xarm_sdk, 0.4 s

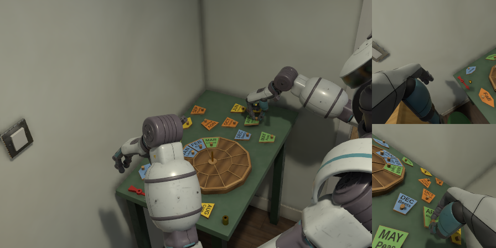R 594 -544 44, 0 0 -100, 100 -1 0, 0, tips 20 43 153, 24 70 155, 9 54 86. L 673 188 315, 0 0 -100, -100 0 0, 119, tips 21 14 152, 30 -130 154, 6 -130 154. Base. Camera 45 871 1205, 43 -66 -62, -86 -50 -8
right.set_servo_cartesian([593.9, -543.7, 44.5, 179.8, 0.3, 89.4])
right.set_gripper_position(0)
right.move_thumb(20.1, 42.5, 152.9)
right.move_index(24.2, 70.5, 155.1)
right.move_middle(8.7, 53.6, 86.0)
left.set_servo_cartesian([673.4, 187.9, 315.2, 180.0, 0.0, -90.0])
left.set_gripper_position(850)
left.move_thumb(21.4, 13.5, 151.9)
left.move_index(29.9, -129.6, 153.6)
left.move_middle(5.8, -130.1, 154.5)
base.move(0.0, 0.0, 0.0)

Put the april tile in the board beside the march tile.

right.set_servo_cartesian([606.2, -489.8, 70.1, 178.3, -0.3, 66.4])
right.move_thumb(22.7, 55.3, 149.1)
right.move_index(27.2, 56.5, 150.1)
right.move_middle(8.8, 53.6, 80.2)
left.set_servo_cartesian([673.6, 188.2, 314.8, 180.0, 0.0, -90.0])
base.move(0.0, 0.1, 0.0)
